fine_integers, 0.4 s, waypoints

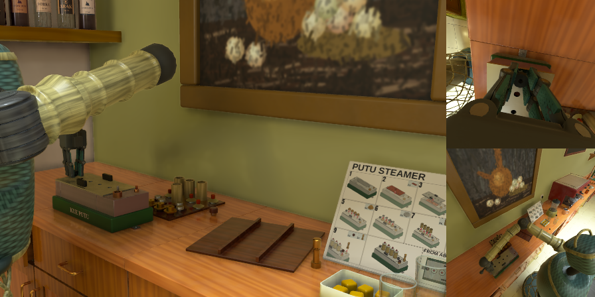R 543 385 127, -1 0 -100, 100 -10 -1, 22. Base. Camera -324 -1175 536, 71 68 -19, 69 -72 1
54276,38510,12699,-23231,-21055,108,2157,0,0,0

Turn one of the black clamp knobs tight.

54306,38728,12681,-26292,-17078,111,1772,-1,1,4
